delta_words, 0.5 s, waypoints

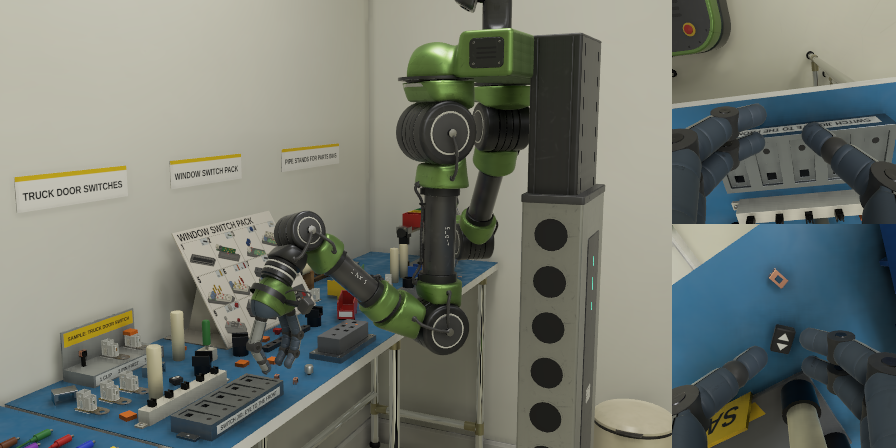R 364 504 2361, -7 100 -2, -79 -7 -61, 24, tips 0 -21 146, 12 20 147, -12 20 147. L -115 445 1261, 0 100 1, -65 0 -76, 26, tips 0 22 146, 12 -21 147, -12 -21 146. Base. Camera 545, 0 16 99, 100 1 0

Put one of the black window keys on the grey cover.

R right 3 down 30 near 2 ccw 2 open 1t500500500i500500500m500500500 L right 1 down 2 near 3 tipaway 0 open 1t500500500i500500500m500500500 B500500500
